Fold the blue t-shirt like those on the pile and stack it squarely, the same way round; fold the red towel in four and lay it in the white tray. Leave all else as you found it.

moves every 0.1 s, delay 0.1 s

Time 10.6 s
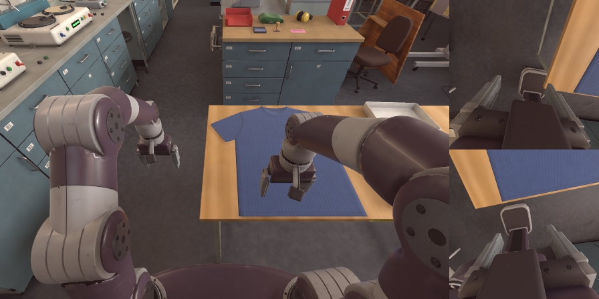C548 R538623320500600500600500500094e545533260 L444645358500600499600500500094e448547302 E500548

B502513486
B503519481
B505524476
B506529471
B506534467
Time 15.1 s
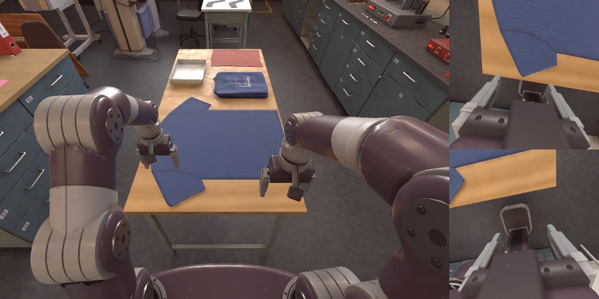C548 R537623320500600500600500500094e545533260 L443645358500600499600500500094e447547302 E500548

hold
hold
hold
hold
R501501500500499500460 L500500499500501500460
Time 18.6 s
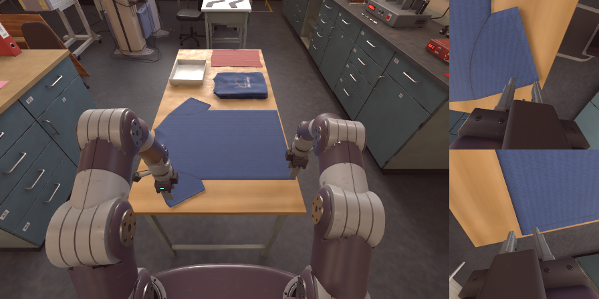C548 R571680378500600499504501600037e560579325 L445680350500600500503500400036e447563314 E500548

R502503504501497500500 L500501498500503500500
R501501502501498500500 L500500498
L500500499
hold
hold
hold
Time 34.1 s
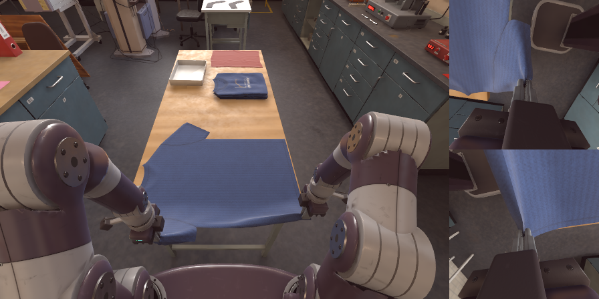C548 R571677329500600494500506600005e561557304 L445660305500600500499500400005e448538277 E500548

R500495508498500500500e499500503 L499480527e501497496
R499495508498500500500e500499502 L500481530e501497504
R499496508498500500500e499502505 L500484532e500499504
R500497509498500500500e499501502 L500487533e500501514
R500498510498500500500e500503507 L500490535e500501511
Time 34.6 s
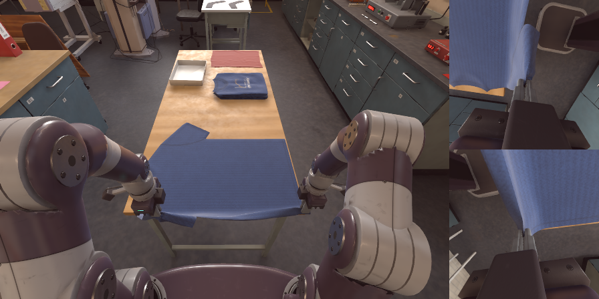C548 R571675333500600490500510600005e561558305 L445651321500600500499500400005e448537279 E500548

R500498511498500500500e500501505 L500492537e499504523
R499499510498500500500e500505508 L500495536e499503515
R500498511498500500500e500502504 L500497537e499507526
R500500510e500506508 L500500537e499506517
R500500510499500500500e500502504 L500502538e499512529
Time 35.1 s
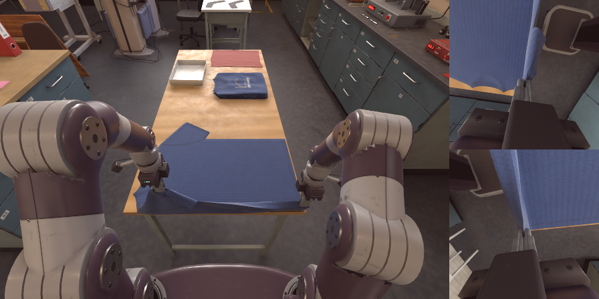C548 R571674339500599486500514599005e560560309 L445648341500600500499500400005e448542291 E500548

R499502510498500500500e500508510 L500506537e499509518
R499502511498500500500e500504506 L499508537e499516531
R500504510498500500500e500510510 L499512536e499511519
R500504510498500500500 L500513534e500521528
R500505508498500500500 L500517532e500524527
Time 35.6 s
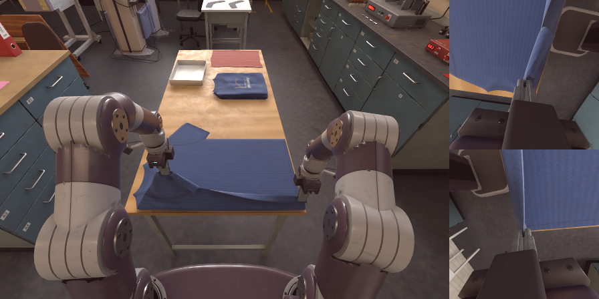C548 R571676345500598482500518598005e560565314 L445653360500600500499500400005e448551307 E500548

R500505508498500500500 L500519531e500525527
R500505507 L500521528e500526525
R500506507499500500500 L500522526e500526523
R500506505498500500500 L499524523e500527521
R500507505498500500500 L499526520e499528520
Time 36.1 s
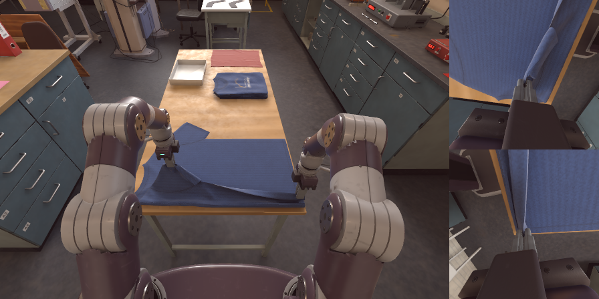C548 R571679349500598479500521598005e561569317 L445663374500600499499499400005e448562317 E500548

R499507504 L499526516e500526517
R499506503499500500500 L500525512e500523514
R500505502499500500500 L500523508e500521512
R500506500498500500500 L500520506e500519510
R500505500 L500518504e500516507
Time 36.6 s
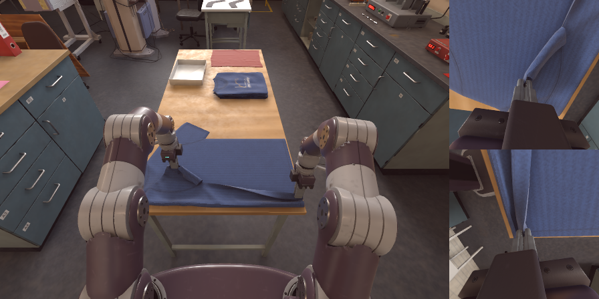C548 R571683351500597476500524597005e561574321 L445678381500600499499499400005e447577327 E500548

R500504500 L499516503e500514506
R500503500499500500500 L499513501
R500502499 L500510500
R500501499 L500507500
R500501499 L500505499
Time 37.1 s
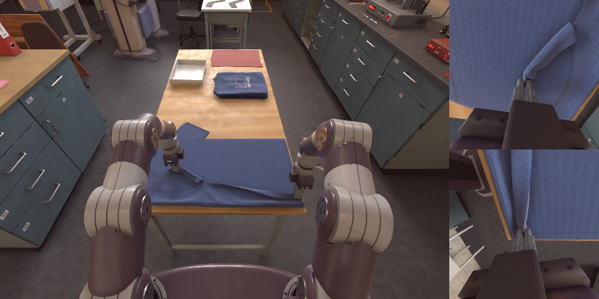C548 R571685351500597474500526597005e561576322 L445684383500600500499500400005e447581329 E500548

hold
hold
hold
R500499501500500500515 L500500501500500500515
R500499503500500500535 L500499503500500500535
R499499505 L500499505
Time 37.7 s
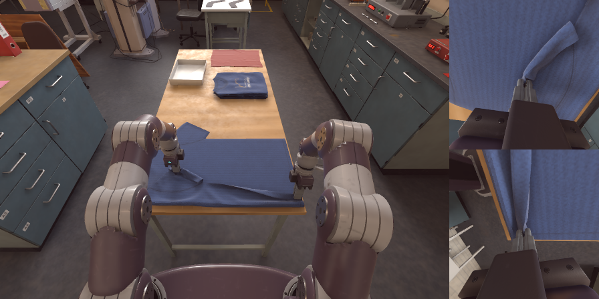C548 R571685351500597474500526597025e561577322 L445685383500600500499500400022e447583330 E500548

R499498505 L499498506
R500497506 L499497506
R500497506 L500496506
R500496506501500500500 L500495504
R500495507503500500500 L500494502
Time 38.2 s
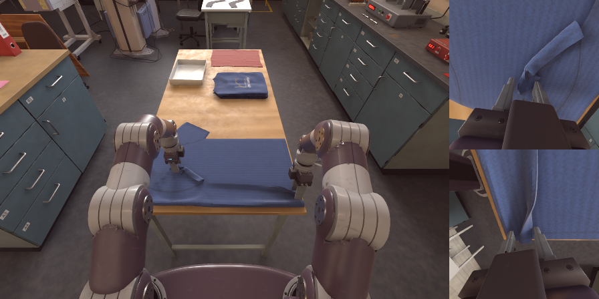C548 R571685355500597474500526597040e561578323 L445684386500600500499500400040e447585330 E500548

R499492510505500500500 L500490503
R499489514506500500500 L500486504
R500485515507500500500 L500483504
R500483514508500500500 L500482503
R500482512509500500500 L500481502
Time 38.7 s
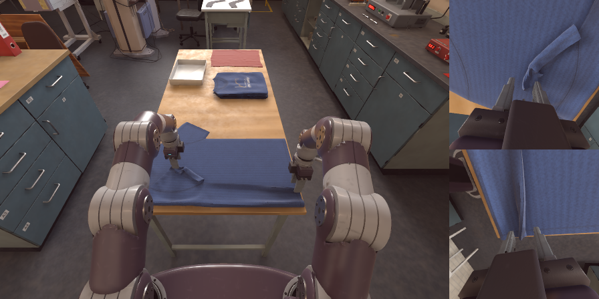C548 R571679361500599484500516599040e560573321 L445678389500600500499500400040e447582330 E500548

R500481511508500500500 L499480502
R500480510508500500500 L499481501
R500481508507500500500 L500484501
R500485505505500500500 L500488500
R500490502503500500500 L500491499
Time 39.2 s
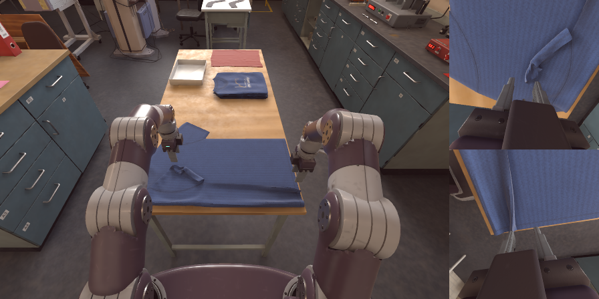C548 R571670367500600498500502600040e559566317 L445669390500600500499500400040e447578329 E500548

R500494501502500500500
hold
hold
hold
B503499500
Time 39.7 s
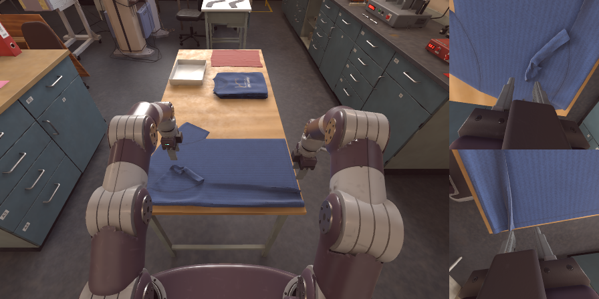C548 R571668368500600500500500600040e559565316 L445668390500600500499500400040e447578328 E500548

B513498500
B527496500
B540494500
R500502503 B549492500
B553491500
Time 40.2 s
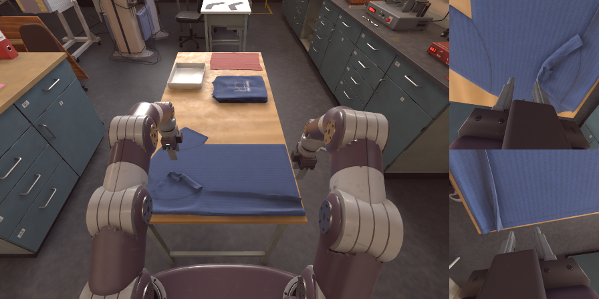C548 R572668369500600500500500600040e559566315 L445668391500600500499500400040e447578327 E500548

B552491501
B546493501
B537494500
B524496500
hold
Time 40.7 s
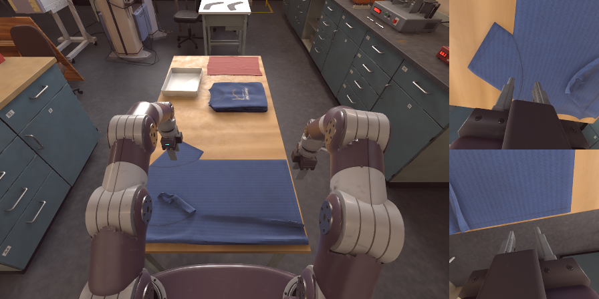C549 R571668366500600500500500600040e559565314 L445668389500600500499500400040e447577326 E500548

hold
hold
hold
hold
hold
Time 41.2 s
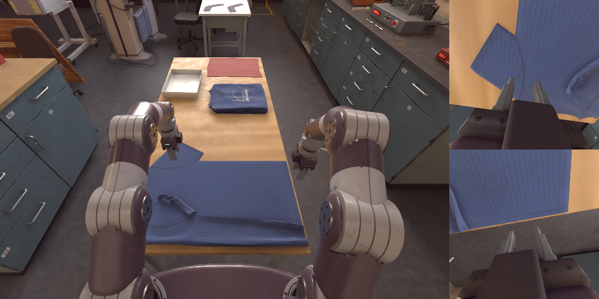C548 R571668368500600500500500600040e559565316 L445668390500600500499500400040e447578329 E500548

hold
hold
R499499499500500500492 L499498500501499500492
R499500501 L499500502501497499500
R499500503 L499500503501496499500
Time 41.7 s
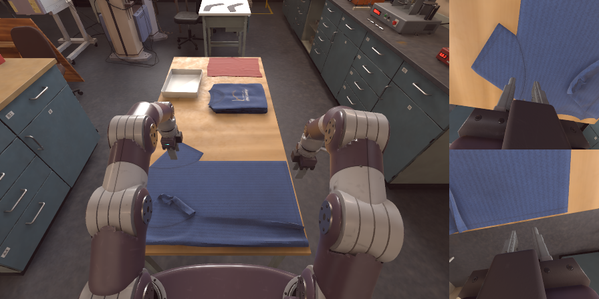C548 R571668368500600500500500600032e559566316 L445668391501600501501501400032e447578329 E500548

R498499504 L499500504501494498500
R497499505 L499499506502492498500
R497500507 L498499509503490498500
R497501508 L498500511503488497500
R496502509 L498501513503487496500
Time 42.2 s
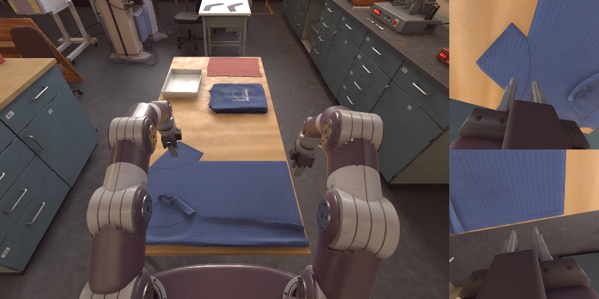C548 R570669372500600500500500600032e558568318 L444668395504600505517504402032e446581330 E500548

R496502510 L498501514504485496500
R496502511 L498501515505484496500
R496503510 L498502515505483496500
R496504510 L498503515505482495500
R496504511 L498503516505482495500
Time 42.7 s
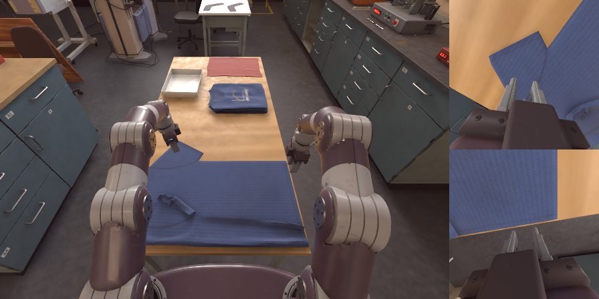C548 R568671378500600499500501600032e557572322 L443670404509599514546508412032e444586331 E500548

R496504511 L498504515505482495500
R497505510 L498503515505482496500
R498505509 L498504514505483496500
R498505509 L499504514505483495500
R498505509 L499504514505482495500
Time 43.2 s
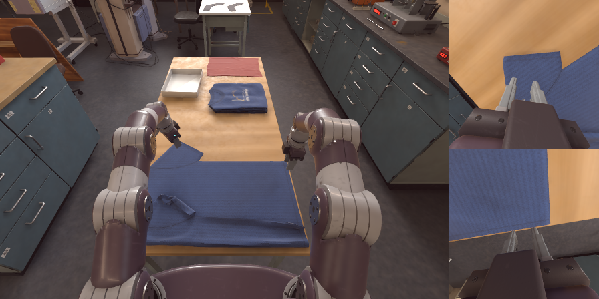C548 R566674383500600499500501600032e557578326 L442672412510596525573510432032e443591333 E500548

R498506509 L499504514505482496500
R499506509 L499505513505482496500
R499506508 L499505513505482495500
R499506507 L499505513505483495500
R499507507 L499506512505483496500
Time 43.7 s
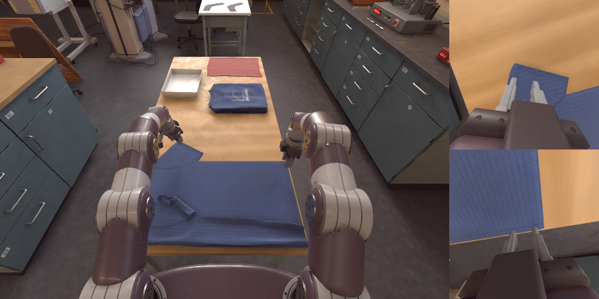C548 R566677388500600499500501600032e556585329 L442675420508593536592507461032e443597334 E500548

R500507507 L499507511505483496500
R500507506 L499507510505484496500
R500507505 L499507508504486496500
R500507504 L499506507504488497500
R500506503 L499506506503490498500
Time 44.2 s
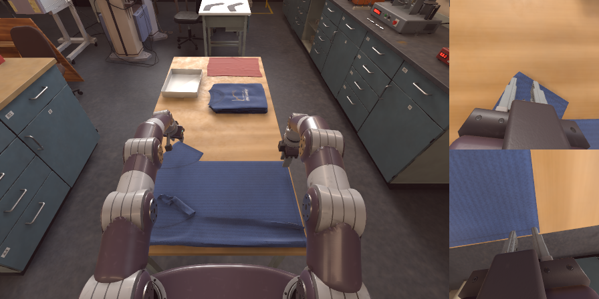C548 R566681392500600499500501600032e556590331 L441680425504590543599503486032e444602335 E500548

R500505502 L500504504503491498500
R500503501 L500503502502493498500
R500502501 L500502501502495499500
L500501500501497499500
R500500499 L500500499
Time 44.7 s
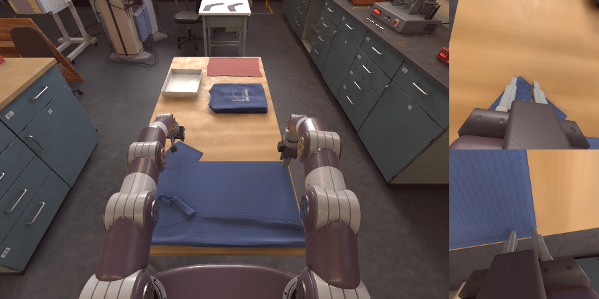C548 R566684393500600500500500600032e557593332 L441682428500588547600500500032e445606335 E500548

hold
hold
L500499498
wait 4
L500498497
hold
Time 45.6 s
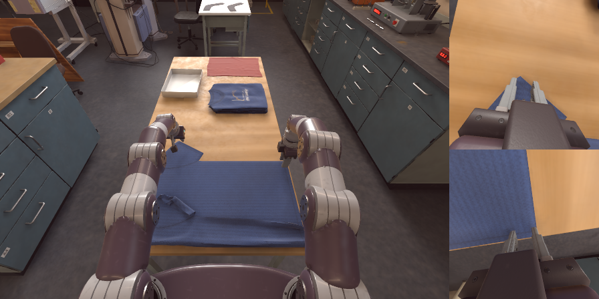C548 R566684393500600500500500600032e557593332 L441682428500588547600500500032e445607335 E500548

hold
hold
R500500499 L500501498
R500502498 L500502497
R500504498 L500504497
R500505498 L500506496
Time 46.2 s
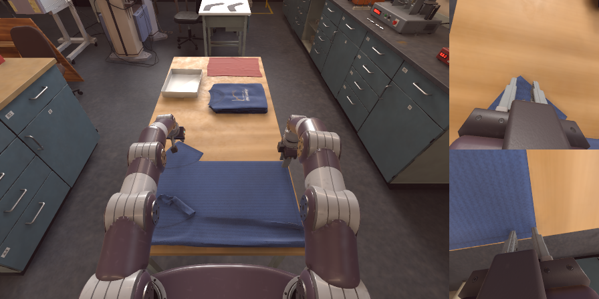C548 R566685393500600500500500600032e557594332 L441683427500588547600500500032e445607335 E500548

R500506499 L500508495
R499507499 L500507495
R499507499 L500507495
R500506499500500500500 L500507496
R500505499 L500505497
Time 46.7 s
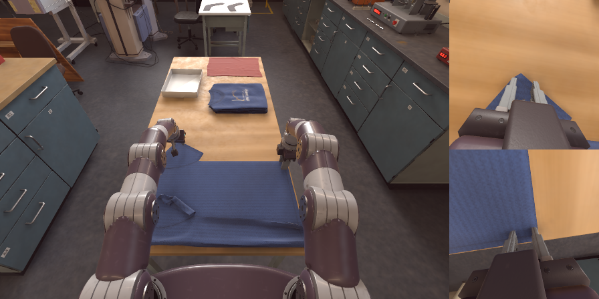C548 R566688393500600500500500600032e557597333 L441687426500588547600500500032e445608335 E500548

R500503499 L500503497
R500503498
hold
hold
L500502498
R500503498500500500497 L500503498500500500497
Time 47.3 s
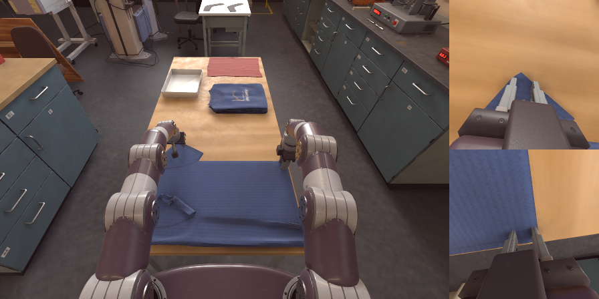C548 R566689394500600500500500600032e557598334 L441688426500588547600500500032e445608336 E500548

L501503498
R500503497500500500496 L501503498500500500496
R500503496
R500503496499500501496 L501503498499500500497
R500503496 L502503498
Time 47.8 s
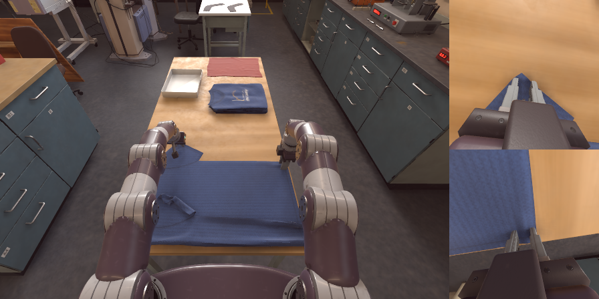C548 R566689393500600500500500600022e557597334 L441688426500588548600500500023e445608336 E500548

R500503496500500500497 L502503498499500500496
R500503495 L502503498
R499503495499500500496 L502503498500500500497
R500503495
R500503496500500500497 L502503498500500500496
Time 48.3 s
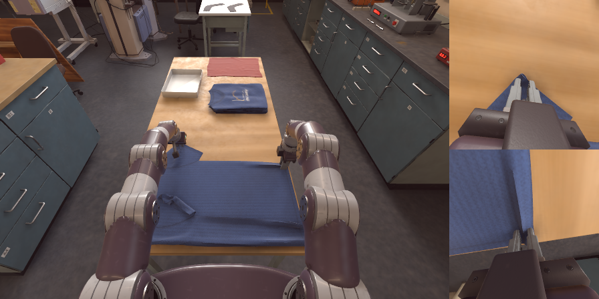C548 R566689392500600500500500600016e557596333 L442688426500588548600500500016e446608336 E500548

R500503495
R500502495499500500493 L501503498499500500494
R500502495499500501494 L502503498499500500494
hold
hold
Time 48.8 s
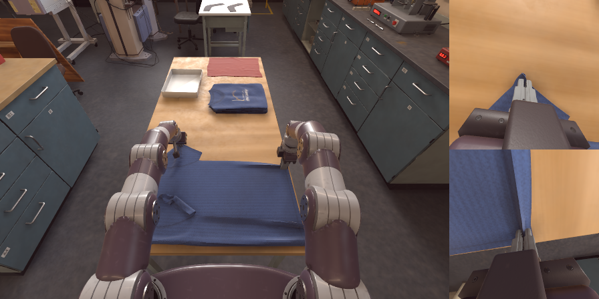C548 R566689391500600500500500600007e557594333 L443688426500588547600500500004e446608336 E500548

hold
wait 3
R500502497 L500501498500499501500
R500501497 L500498498500499502500
R500499497500500500500 L500494497
R499497497 L500489497500500501500
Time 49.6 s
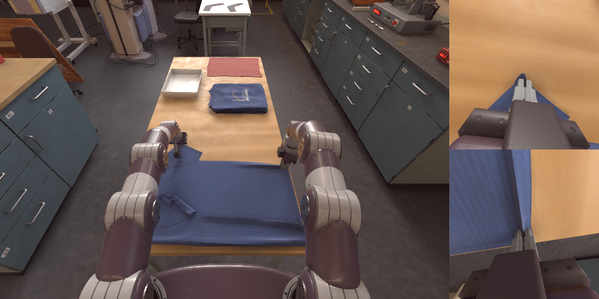C548 R566689390499600500500500600007e557593332 L443688425498588547600502501004e447606335 E500548

R499495497501500500500 L500483496
R500492498 L500480496
R500491497502500500500 L500478494
R500491496502500500500 L500477492501500500500
R500490496502500500500 L500473490
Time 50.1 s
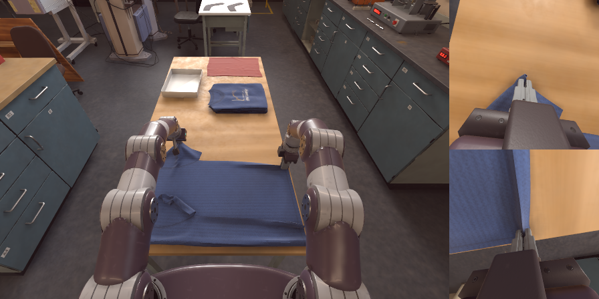C548 R566686390500600503500497600007e557589331 L443679423498588548600502501004e447594333 E500548

R500488495502500500500 L500471487
R500487493503500500500 L499469483501500500500
R500488492503500500500 L499470479
R500488490502500500500 L500470475
R500489489502500500500 L500472472500500500500
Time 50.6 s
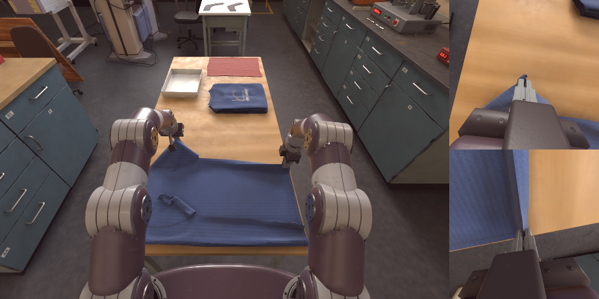C548 R566680387499600507500493600007e557580327 L443664415498587550600502501004e447575326 E500548

R500490488502500500500 L500475470
R500490487503500500500 L500477467500500501500
R500491486503500500500 L500479465
R500492486502500500500 L500482463500500500500
R500493486502500500500 L499485461501500500500
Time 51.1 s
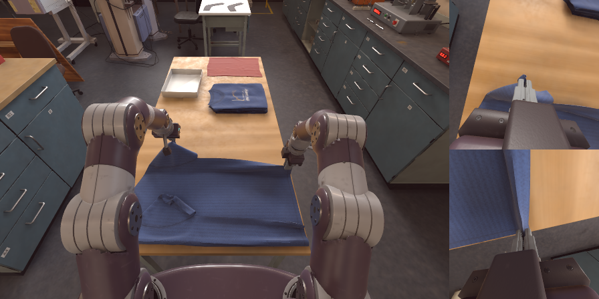C548 R566676381499599512500488599007e557571322 L443652399497586551600503501004e447557313 E500548

R500494485502500500500 L499488460
R500495484502500500500 L500491459
R500497484503500500500 L500494459500499500500
R500498484503500500500 L500498459
R500499484502500500500 L500502459500500500500
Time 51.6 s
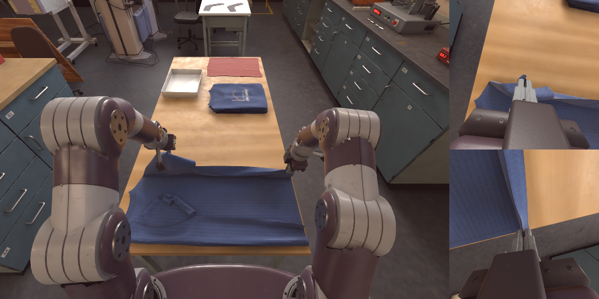C548 R566674374499599517500483599006e557565318 L443647380496585553600504501004e448548301 E500548

R500499484502500500500 L500504459
R500500484502500500500 L500506460500500501500
R500501485503501500500 L499508461
R500502486503500500500 L499511462501500501500
R499504487503500500500 L499515464
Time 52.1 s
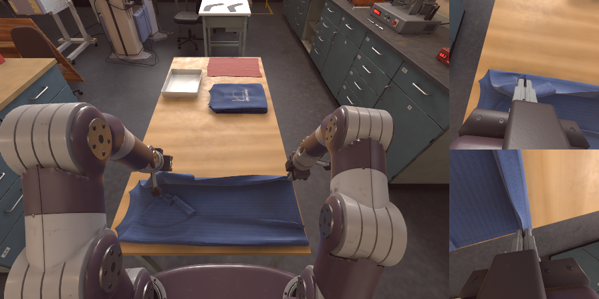C548 R566674366499598522500478598006e558561313 L443650358495584554600505501004e448542288 E500548

R499505487502500500500 L500518466
R500505488502500500500 L500521469500499501500
R500506488503500500500 L500522472
R500507490503500500500 L499524474
R500507491503500499500 L499525477501500500500
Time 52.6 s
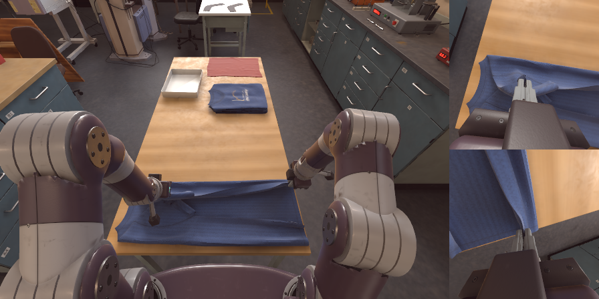C548 R566677360499596526500474597006e558561311 L443659343494583555600506502004e448545289 E500548

R500507493 L500525481
R500507495502500500500 L500524486
R500507496503500500500 L500523490501500501500
R500506496 L500521492
R500505497502500500490 L500518493
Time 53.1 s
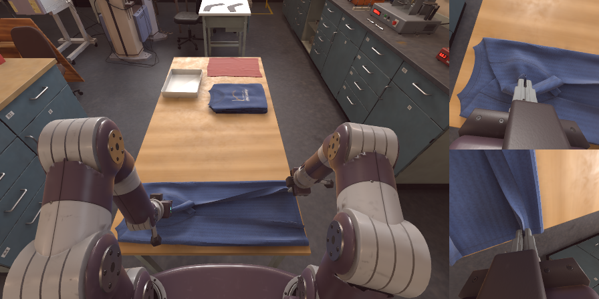C548 R566682357500595531500469595006e557567305 L442674333493582556600507502004e446558300 E500548

R500504498 L500515495
R500503498501500500500 L500512497
R500503499501500500500 L500510497501500500500
R500502499501500500500 L500507498
R500501499501500500500 L500505499
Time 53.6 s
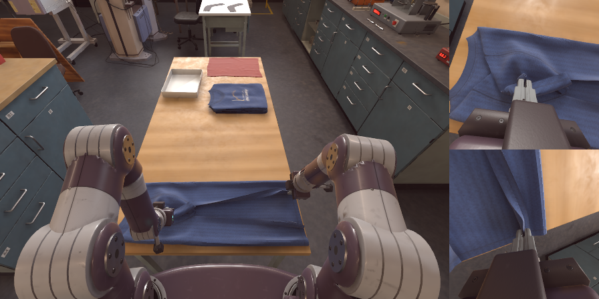C548 R566684357500594533500467594005e557570303 L442681332493582557600507502004e446565305 E500548

hold
hold
hold
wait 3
L499500500
hold
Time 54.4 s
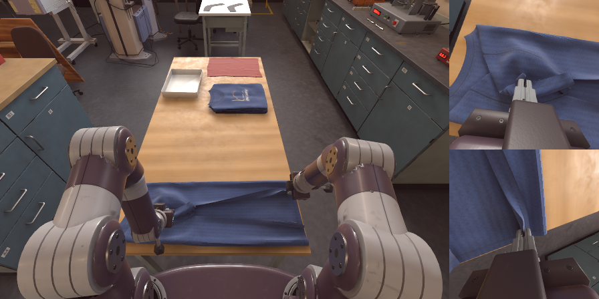C548 R566684357500594534500466594005e557570302 L442682332493582557600507502004e445566306 E500548

hold
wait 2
L500499503
R500499500 L500500507
L500500509
R500499500500500500515 L500500509500500500516
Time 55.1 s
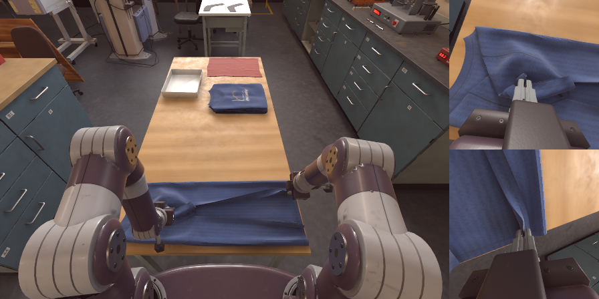C548 R566684357500594533500467594005e557570303 L442682335493582557600507502004e446566307 E500548

R499499498 L500500505
R499499496500500500520 L500500501500500500529
R500498494 L500498500
R500498492 L500497499
R500498491 L500496498
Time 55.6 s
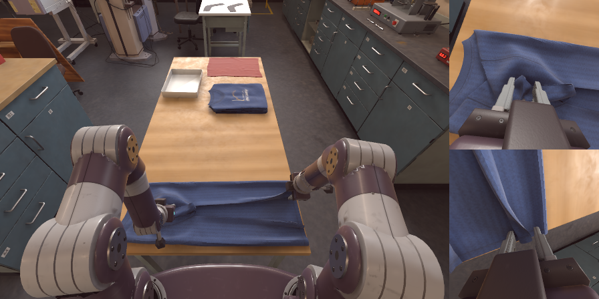C548 R566684355500594533500467594040e557570301 L442682336493582557600507502040e446566307 E500548

R500497492 L500495497
R500497493499500500500 L500494497499500500500
R500496492498500500500 L500493498497500499500
R500493490496500500500 L500490497495500499500
R500490487493500500500 L500486495492500499500
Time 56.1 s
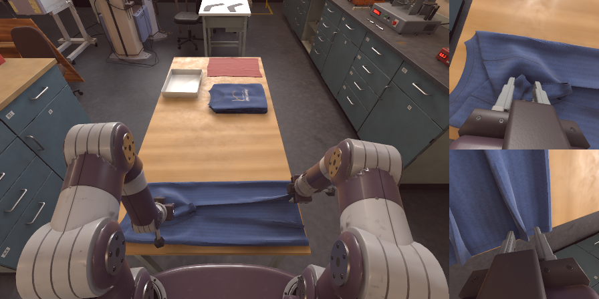C548 R566682351500595531500469595040e557566300 L442679335494584554600506502040e446561304 E500548

R500487485492500500500 L500482494490500499500
R500485485491500500500 L500480493489500499500
R499484486491500500500 L500478493488500499500
R499484487490500501500e500483503 L500478493488500499500
R500482488490500500500 L500478493488500499500
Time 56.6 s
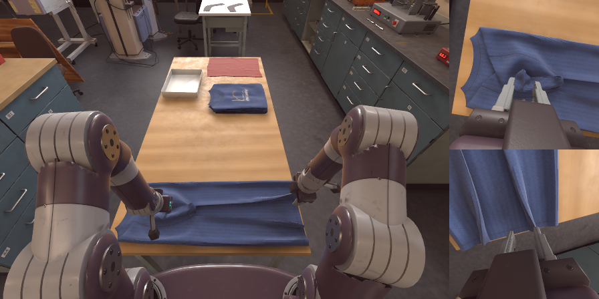C548 R565674344499599515500485599040e558555306 L443669332496593536600505501040e447548293 E500548

R501480488490500500500 L500479492488500498500
R500481490491500500500 L500480493489500498500
R500483493492500500500 L499483495491500499500
R500487496494500500500 L499487496493500500500
R500492497496500500500 L500492497495500500500
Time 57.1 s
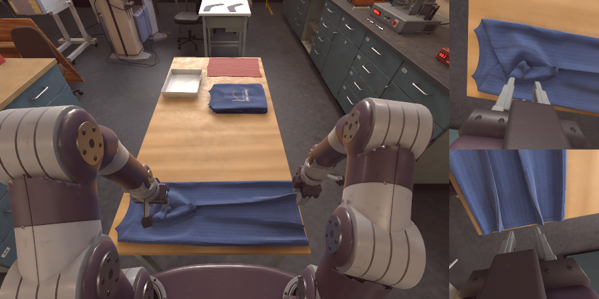C548 R566665340499600501500499600040e557550303 L443659330498598519600502500040e447541287 E500548

R500495498 L500495498
R500498499
hold
hold
B499500499
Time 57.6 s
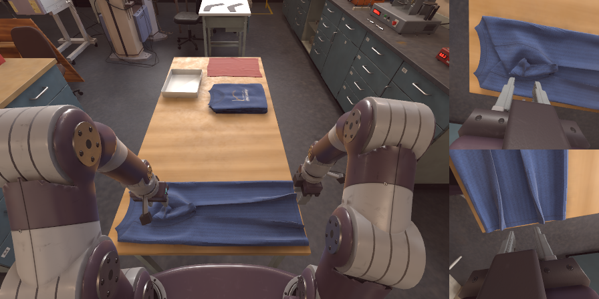C548 R566665340499600499500501600040e557549302 L443658329498598517600502500040e447540286 E500548

B491500489
B480499475
B473499468
B476499473
B488500485
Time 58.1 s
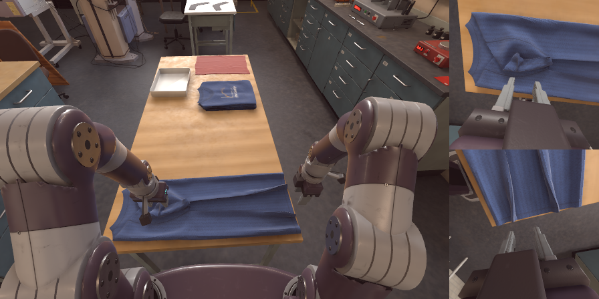C548 R566664340499600500500500600040e556549303 L442658329497598518600503500040e447540287 E500548

L499502504 B497500489
B499500481
B498500469
B496500457
B494499446
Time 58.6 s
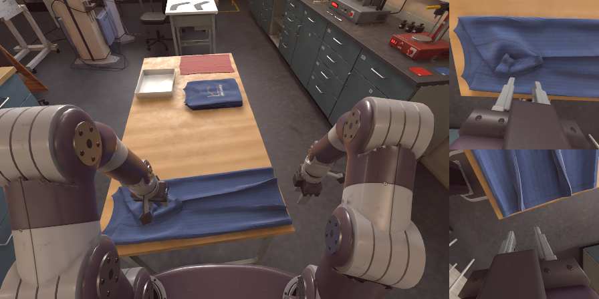C548 R566665339500600499500501600040e557549301 L443658329498598517600502500040e448540285 E500548

B493499437
B493499430
B492499425
B492500422
B492500420
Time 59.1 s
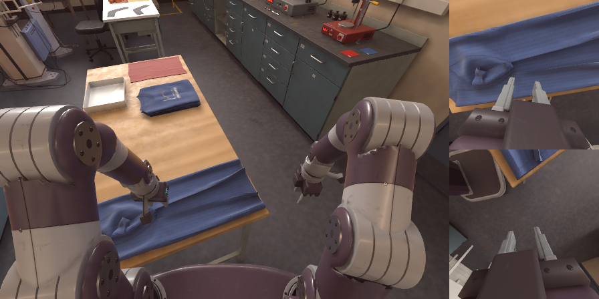C548 R566665340499600499500501600040e557549302 L443658329498598517600502500040e447540286 E500548

B492499422
B492499426
B493500431
B494500437
B495499447
